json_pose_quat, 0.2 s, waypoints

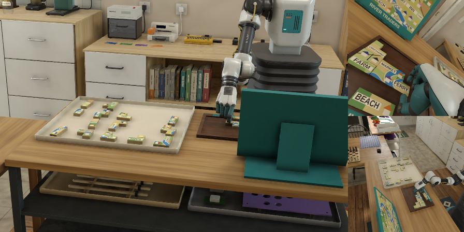R 597 -309 22, 3 2 -100, 98 -18 3, 19, tips 17 22 107, 17 70 108, 6 43 71, -10 40 63, -22 40 56. Base. Camera 2394 -490 708, -94 -2 -35, -3 100 3
{"arm": {"position": [0.597, -0.309, 0.022], "rotation": [0.004, 0.766, 0.642, 0.017], "gripper": 0.019, "thumb": [0.017, 0.022, 0.107], "index": [0.017, 0.070, 0.108], "middle": [0.006, 0.043, 0.071], "ring": [-0.010, 0.040, 0.063], "little": [-0.022, 0.040, 0.056]}, "base": [0.000, 0.000, 0.000]}

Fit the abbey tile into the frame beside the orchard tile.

{"arm": {"position": [0.586, -0.318, 0.044], "rotation": [0.001, 0.732, 0.681, 0.013], "gripper": 0.022, "thumb": [0.016, 0.020, 0.107], "index": [0.017, 0.073, 0.108], "middle": [0.006, 0.044, 0.074], "ring": [-0.010, 0.040, 0.065], "little": [-0.021, 0.040, 0.057]}, "base": [0.000, 0.000, -0.001]}
